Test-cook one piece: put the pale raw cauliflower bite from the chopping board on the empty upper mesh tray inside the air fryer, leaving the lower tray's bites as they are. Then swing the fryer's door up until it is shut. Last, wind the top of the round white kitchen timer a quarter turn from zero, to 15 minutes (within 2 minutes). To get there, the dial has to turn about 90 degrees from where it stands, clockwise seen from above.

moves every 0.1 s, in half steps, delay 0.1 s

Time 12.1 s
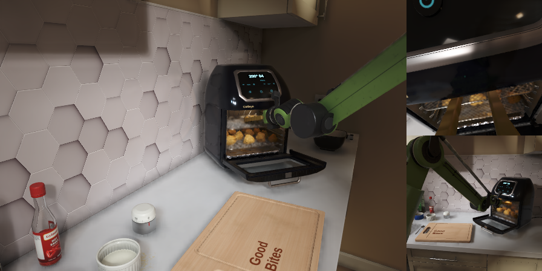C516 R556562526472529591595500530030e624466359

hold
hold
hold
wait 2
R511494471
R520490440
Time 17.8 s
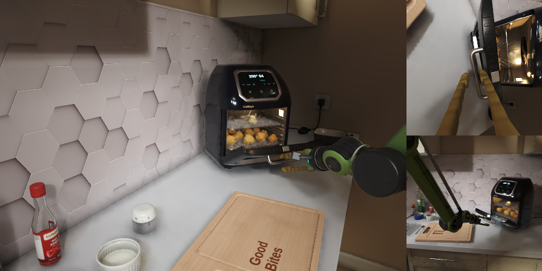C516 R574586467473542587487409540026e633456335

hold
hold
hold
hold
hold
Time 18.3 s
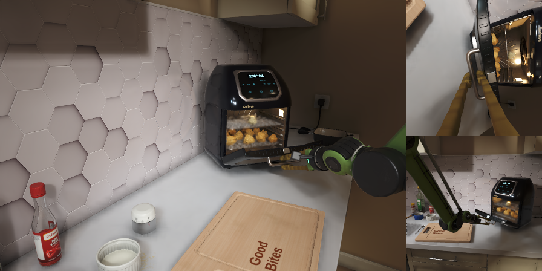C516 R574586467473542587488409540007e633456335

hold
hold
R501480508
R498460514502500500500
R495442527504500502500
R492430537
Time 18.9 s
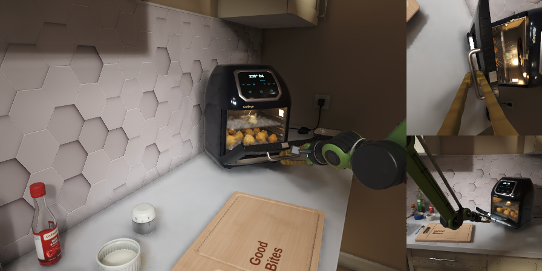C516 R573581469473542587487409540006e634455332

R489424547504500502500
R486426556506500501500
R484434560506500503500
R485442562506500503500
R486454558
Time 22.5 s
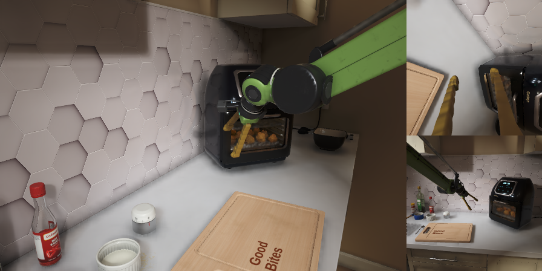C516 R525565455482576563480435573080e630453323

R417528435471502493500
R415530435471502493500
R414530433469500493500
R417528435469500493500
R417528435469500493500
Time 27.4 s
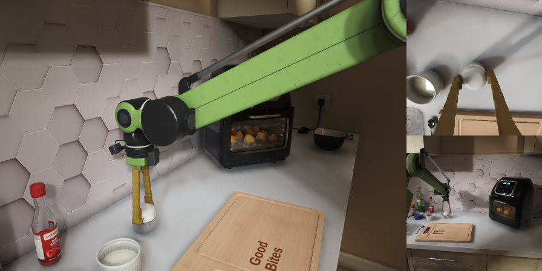C516 R466599410500600500529500596060e581479343

R500512500500590500500
R500512498500588500500
R500512498500584500500
R500512498502576500500
R500512500500562500500
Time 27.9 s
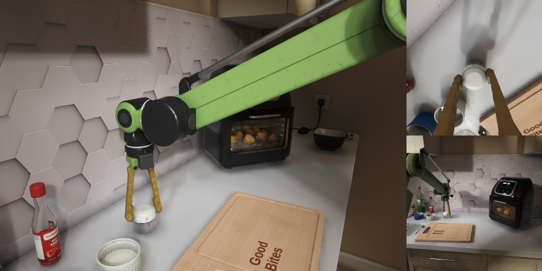C516 R466599410500600500588500547060e581479343

R500512500500546498500
R500512500500532498500
R498512500500518500500
R498512500500508500500
hold
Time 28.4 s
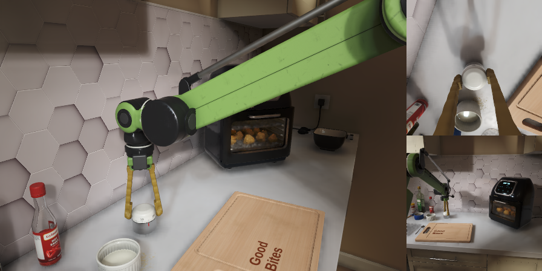C516 R466599410500600500598500518060e581479343

hold
R500506500
R500500500502500500520
hold
R500498498
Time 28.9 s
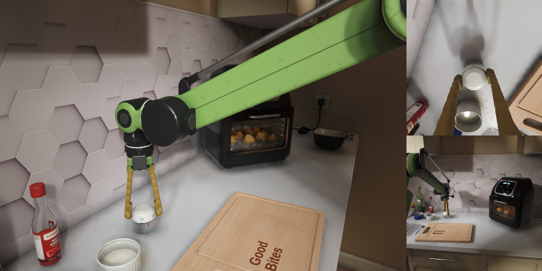C516 R466599410500600500599500517061e581479343

hold
hold
R502498500
R502494500
R502472500
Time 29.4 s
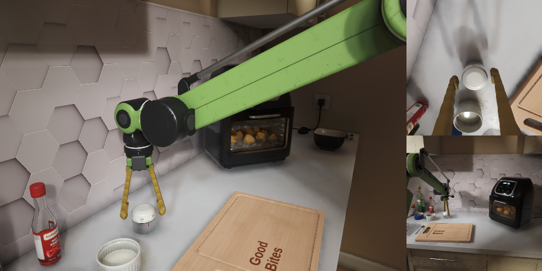C516 R466599410500600501599500517081e581479343

R504446498500500500515
R513424491
R524414483
R542414475
R551424470
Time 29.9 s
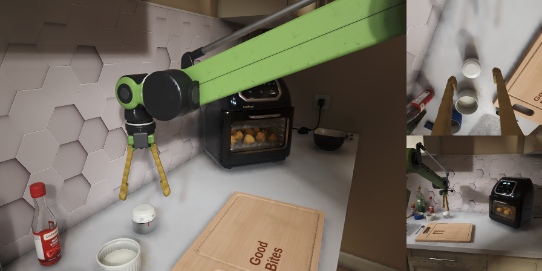C516 R469583408500600501599500517095e587473339

R545442473
R532458480
R515478490
R506492495
hold
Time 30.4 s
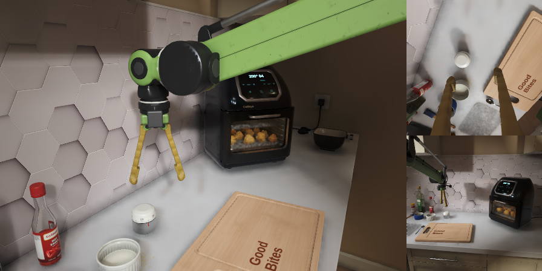C516 R477572403500600501599500517096e598465333

hold
hold
hold
hold
hold
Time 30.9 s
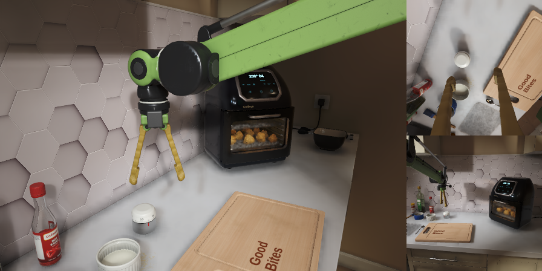C516 R477572403500600501599500517096e598465333

hold
hold
hold
hold
hold
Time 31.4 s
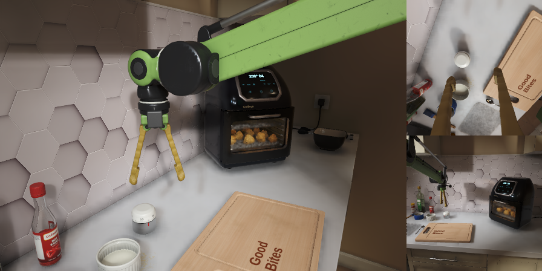C516 R477572403500600501599500517096e598465333

hold
hold
hold
hold
hold
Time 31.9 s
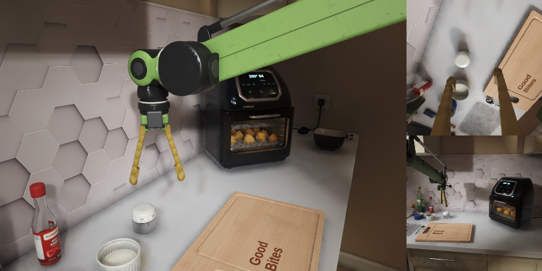C516 R477572403500600501599500517096e598465333

done
